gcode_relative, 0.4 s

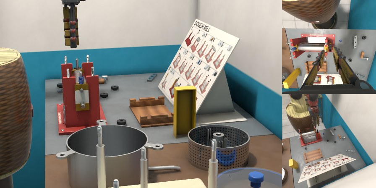R 352 79 238, -1 -1 -100, 5 100 -1, 32. Camera 126 -1412 523, 28 91 -30, 95 -30 -1

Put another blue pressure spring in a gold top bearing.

G91 G1 X1.1 Y59.3 Z-66.0 A-0.2 B-0.1 C1.8 S32.0
